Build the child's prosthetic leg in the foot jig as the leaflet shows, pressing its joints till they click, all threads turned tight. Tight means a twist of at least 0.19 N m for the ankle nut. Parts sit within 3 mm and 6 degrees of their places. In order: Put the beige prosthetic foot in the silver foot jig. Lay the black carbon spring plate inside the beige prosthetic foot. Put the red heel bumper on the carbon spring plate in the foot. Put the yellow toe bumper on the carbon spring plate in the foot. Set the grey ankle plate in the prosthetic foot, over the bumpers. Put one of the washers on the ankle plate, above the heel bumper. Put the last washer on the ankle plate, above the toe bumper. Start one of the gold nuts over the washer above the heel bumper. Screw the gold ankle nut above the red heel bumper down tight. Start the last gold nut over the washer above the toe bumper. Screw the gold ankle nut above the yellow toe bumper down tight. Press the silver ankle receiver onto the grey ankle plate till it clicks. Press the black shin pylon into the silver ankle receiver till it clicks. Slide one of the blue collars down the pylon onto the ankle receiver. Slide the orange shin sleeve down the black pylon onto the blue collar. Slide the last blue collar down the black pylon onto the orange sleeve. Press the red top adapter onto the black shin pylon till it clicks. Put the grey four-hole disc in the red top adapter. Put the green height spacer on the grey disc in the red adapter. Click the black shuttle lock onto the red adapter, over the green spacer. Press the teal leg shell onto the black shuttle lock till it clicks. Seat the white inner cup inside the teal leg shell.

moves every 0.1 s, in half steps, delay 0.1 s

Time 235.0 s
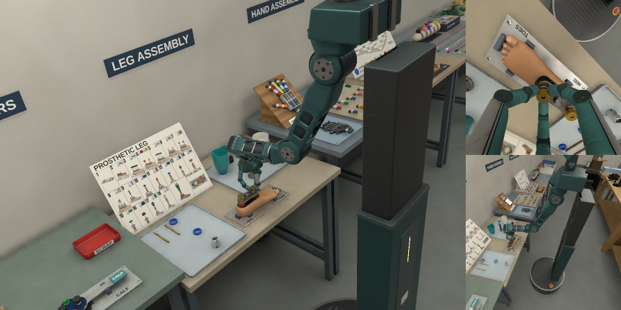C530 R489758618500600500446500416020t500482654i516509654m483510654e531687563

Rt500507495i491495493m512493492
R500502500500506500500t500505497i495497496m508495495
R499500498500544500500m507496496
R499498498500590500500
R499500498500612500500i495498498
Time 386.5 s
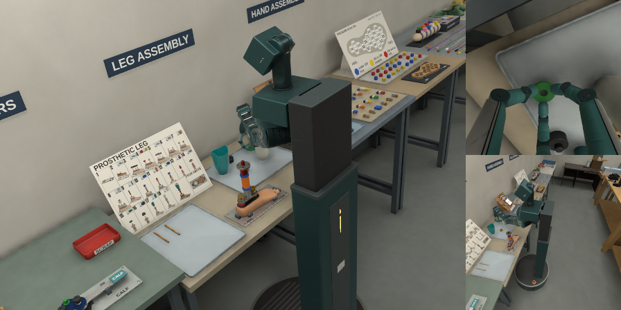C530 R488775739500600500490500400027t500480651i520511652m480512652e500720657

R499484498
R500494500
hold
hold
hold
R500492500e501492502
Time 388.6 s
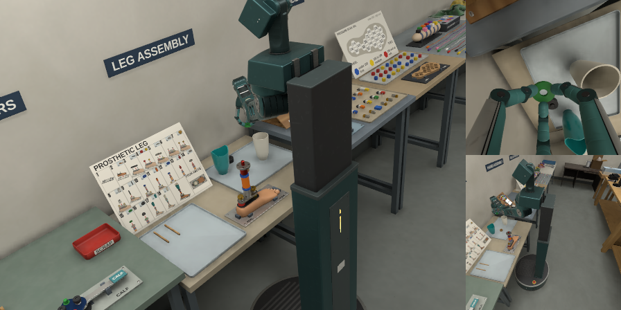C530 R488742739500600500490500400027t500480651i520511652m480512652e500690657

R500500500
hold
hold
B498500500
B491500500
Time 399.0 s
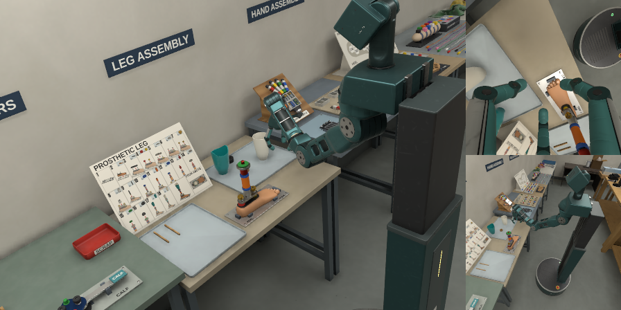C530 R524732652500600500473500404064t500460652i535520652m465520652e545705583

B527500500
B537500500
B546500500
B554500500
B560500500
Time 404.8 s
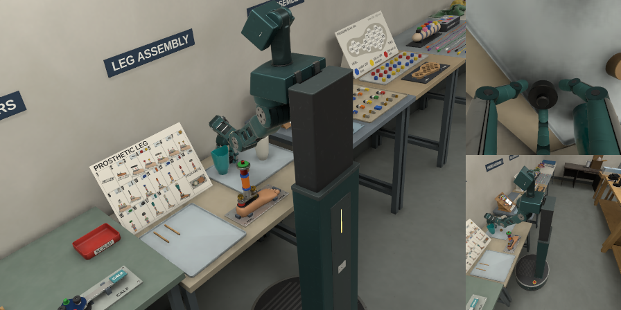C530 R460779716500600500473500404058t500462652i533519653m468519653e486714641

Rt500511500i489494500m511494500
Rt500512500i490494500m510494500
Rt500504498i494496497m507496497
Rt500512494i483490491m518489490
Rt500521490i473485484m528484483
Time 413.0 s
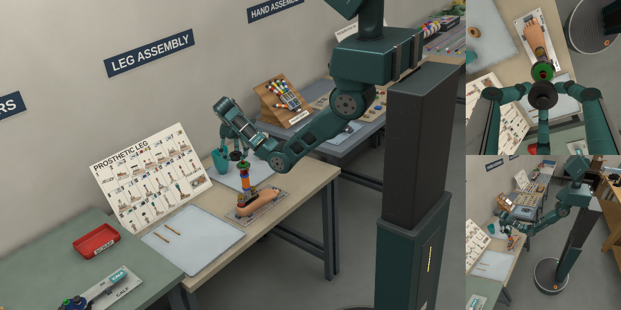C530 R477713608500600500487500401042t500470651i525514652m475515652e520693562

Ri475485486m525482485
Ri475485486m525482485
Ri475485486m525482485
Ri475484486m525482485
Ri475484486m525482485
Ri475484486m525482485
R501500502i475484486m525482485
R512506506i475484486m525482485
R520512510500500503500i475484486m525481485
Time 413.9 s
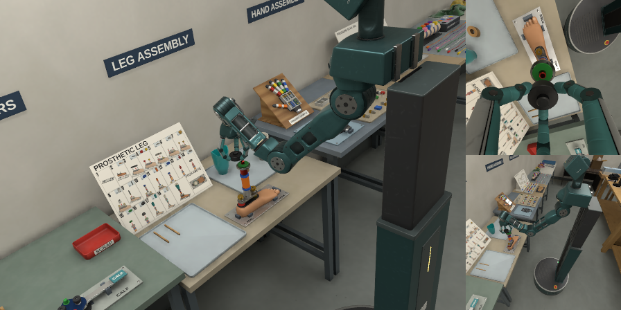C530 R478713609500600500487500401042t500470651i525514652m475515652e521694562

R524516512498500504500i475484486m525481485
R524516512498500504500i475484486m525481485
R516516508i475484486m525481485
R507516502i475484486m525481485
R502516499i475484486m525481485
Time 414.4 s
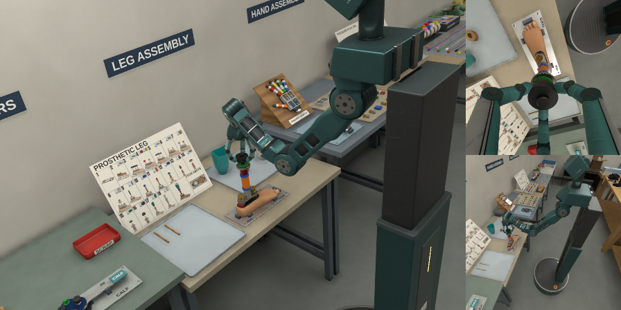C530 R483718611497600499487498401042t500470651i525514652m475515652e526698562

R499514498i475484486m524481485
Ri475484486m524481485
Ri475484486m524481485
Ri475484486m524481485
Ri475484486m524481485
R500500500t500526487i470481481m530478480
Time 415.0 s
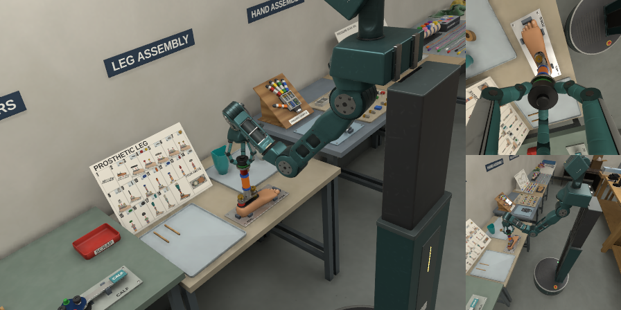C530 R483720611497600499487498401042t500470651i525514652m475515651e527698562

R500506500t500529484i466479476m534476476
R502512499t500530484i465478475m535476475
R502514499i465478475m535475474
R502518499i465478476m535475475
R502524499i465478477m535475475
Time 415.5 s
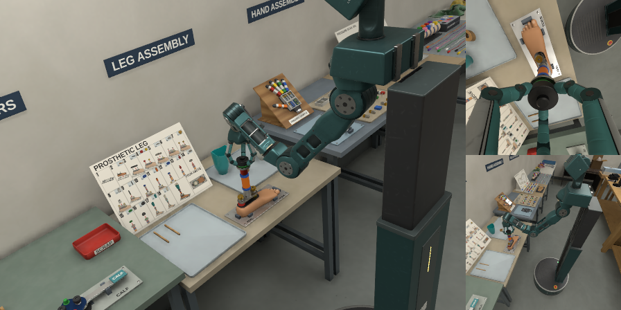C530 R483721611496600500487499401041t500471651i524514651m475515651e527699561

R502530499497500500500i465479477m535475475
R502536499t500529485i464479475
R502538499
hold
R500536497
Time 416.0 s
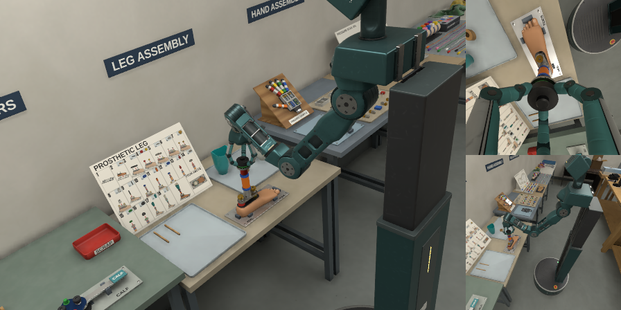C530 R483722611495600500487499401041t500471650i524514650m475515651e528699561

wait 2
R502524499
R500514500
R498506501
R500498500t500523490i472484484m529483483
R500498500t500508497i489494496m511494496
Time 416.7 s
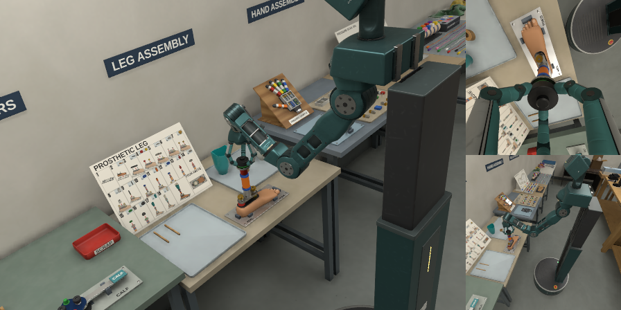C530 R483722611496600499487498401041t500471650i524514650m475515651e527699562

Rt500499500i499500500m500500501
Rt500499500i501500500m499500500
Rt500499500m499500500
Rt500499499i501501499m499501499
Rt500497500i502501500m498501500
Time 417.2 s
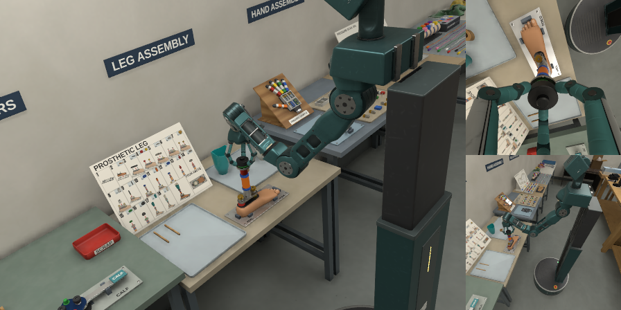C530 R483721611497600498487498401047t500468650i527515651m472516652e527699562

Ri502501500m498501500
Rt500499500
Rt500499501i503502501m497502500
Rt500498501i503502501
Rt500497501i504502501m497502500
Rt500498501m498501501
Rt500498501i502501501
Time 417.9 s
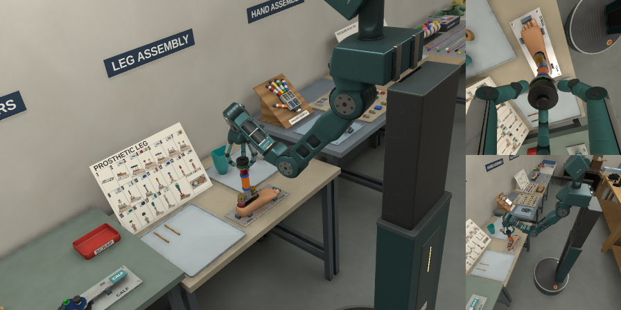C530 R483721611497600498487498401059t500462652i532519652m467519652e527699562

hold
R500496500
R500482500
R501464502t500497500i502501500m498501500
R504448502500502500500t500492500i507504500m493504500
R509446508500506500500t500487500i512507500m488507500
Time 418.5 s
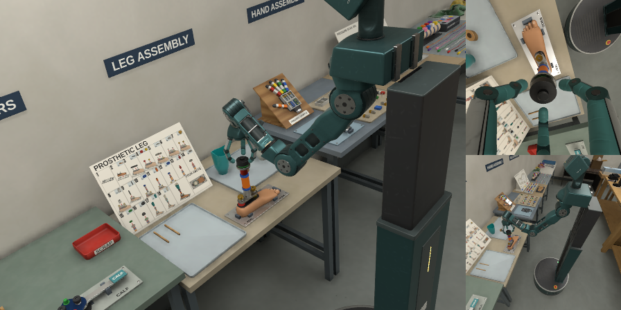C530 R483714611496600499487498401065t500459652i535520653m465520653e525696563

R520462522499514498500t500484500i515509500m485509500
R532486538499526498500t500486500i513507500m488507500
R547514554500542497500t500492500
R557538567500556497500
R558558569500562497500
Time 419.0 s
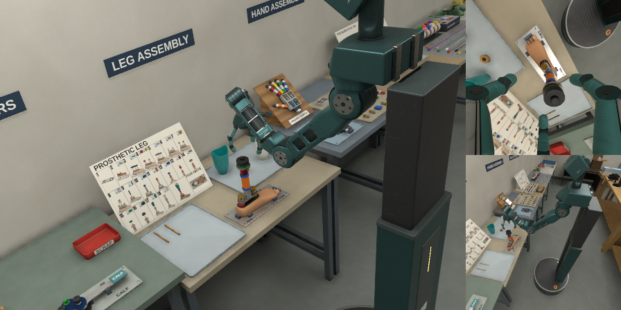C530 R493713623498600499456498410101t500441652i551529653m450529653e527693571

R555574564500562497500
R547584554500562497500
R539586543500558497500
R530578535502550496500
R522564526503540498500
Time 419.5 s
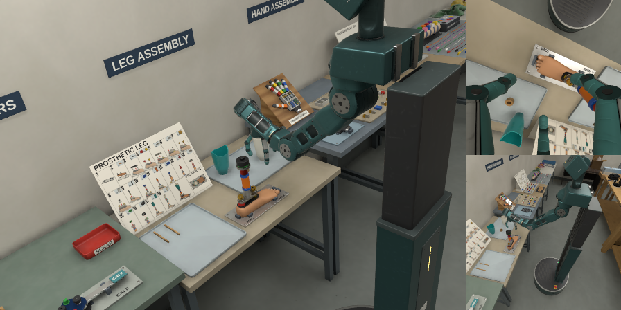C530 R505735637500600499416500446101t500441652i551530653m449529653e531691578

R515542516503526500500
R510524510500516500500
R504510505500508500500
hold
hold
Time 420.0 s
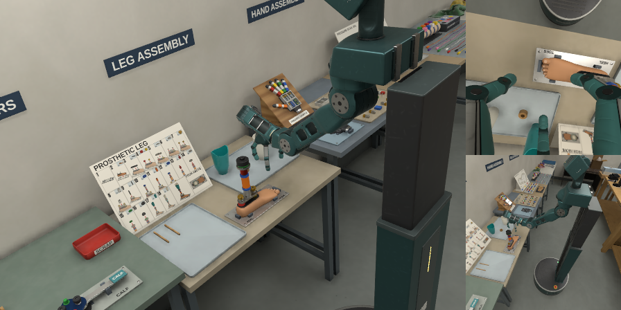C530 R508741640500600500409500459101t500441652i551530653m449529653e532689580

R499500498
hold
hold
R497500500
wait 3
B503500500
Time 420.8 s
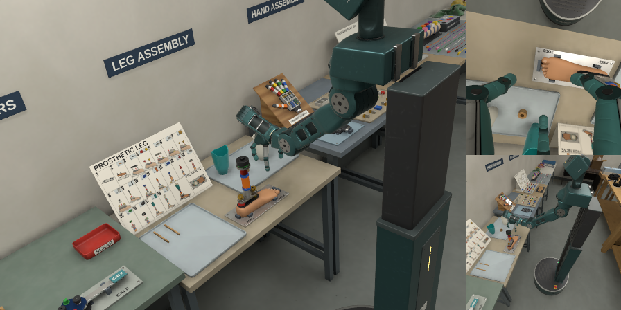C530 R507742640500600500409500459101t500441652i551530653m449529653e531689580

B511500500
B522500500
B534500500
B544500500
B552500500
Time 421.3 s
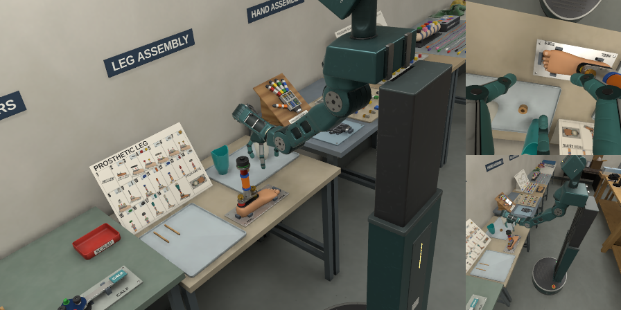C530 R500741647500600500409500459101t500441652i551530653m449529653e521689590

B558500501
B563500501
B564500501
B564500500
B561500500
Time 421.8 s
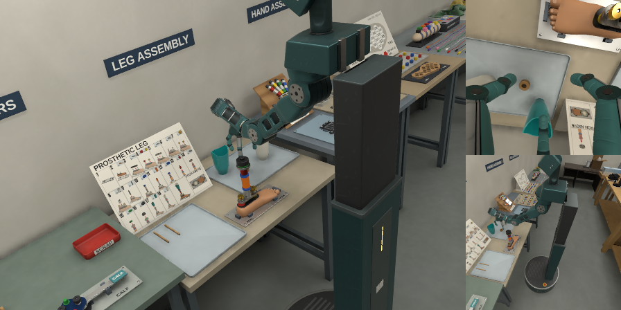C530 R476741671500600500409500459101t500441652i551530653m449529653e497689614

B557500500
B550500500
B541500500
B531500500
B520500500
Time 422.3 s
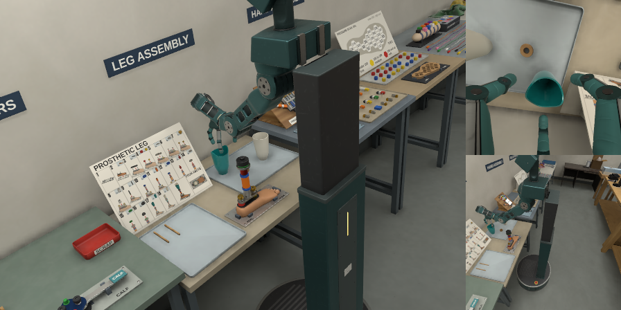C530 R455742691501600500409500459101t500441652i551530653m449529653e479689632

B509500500
hold
hold
hold
hold
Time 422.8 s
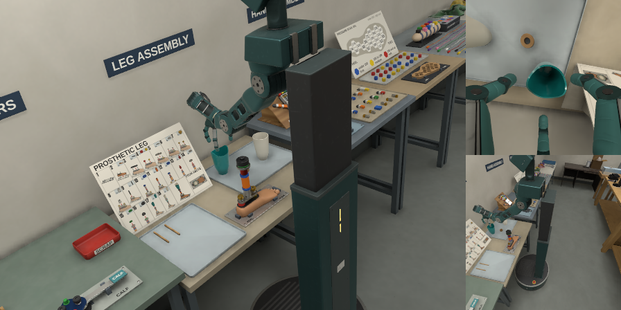C530 R454741693500600500409500459101t500441652i551530653m449529653e477689634

hold
hold
hold
hold
hold
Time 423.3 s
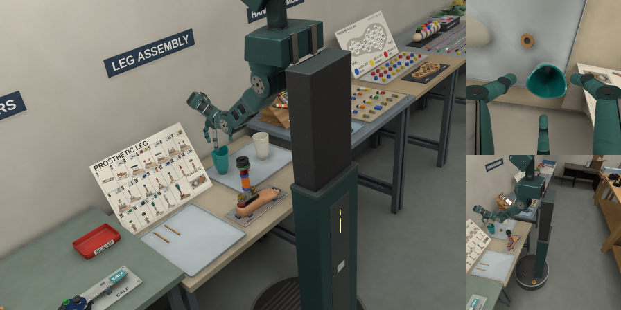C530 R453741693500600500409500459101t500441652i551530653m449529653e477689634

hold
R498514497
R495528491
R495540491
R498546494
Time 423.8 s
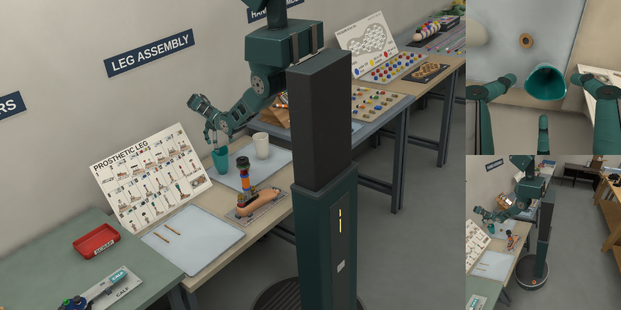C530 R453746692500600500409500459101t500441652i551530653m449529653e477690633

R500548497
R500546500
R500538500
R500526500
R500514500
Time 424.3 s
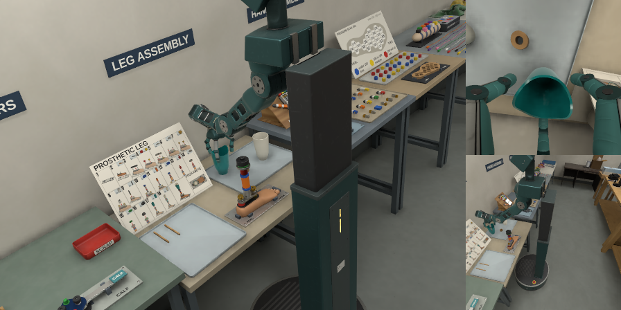C530 R453757691500600500409500459101t500441652i551530653m449529653e477689633

hold
hold
Rt500504500i498499500m502499500
Rt500509500i493496500m507496500
Rt500512500i490494500m510494500
